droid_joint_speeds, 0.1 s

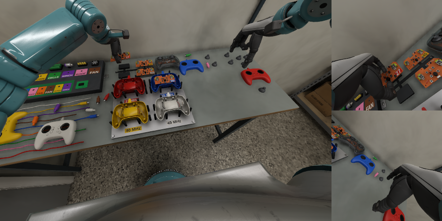R joints 95 77 -64 118 72 -77 40, 532 -360 140, 0 0 -100, 100 0 0, 56, tips 15 -1 124, 15 95 126, 6 44 74. L joints 97 21 -73 75 49 -78 53, 700 106 79, 1 0 -100, -100 0 -1, 20, tips 17 -22 107, 17 -70 108, 6 -44 66. Torso joints 165. Base. Camera 199 -13 400, 50 -10 -86, -19 -98 0

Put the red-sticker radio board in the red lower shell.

[0.00, 0.00, 0.00, 0.00, 0.00, 0.00, 0.00, 0.42, 0.000, 0.000, 0.000, 0.000, 0.000, 0.000, 0.000, 0.000, 0.000, -0.11, 0.27, 0.04, 1.05, -0.09, -0.50, 0.58, 0.95, 0.000, 0.000, 0.000, 0.000, 0.000, 0.000, 0.000, 0.000, 0.000, 0.000, 0.000, 0.000, 0.00]
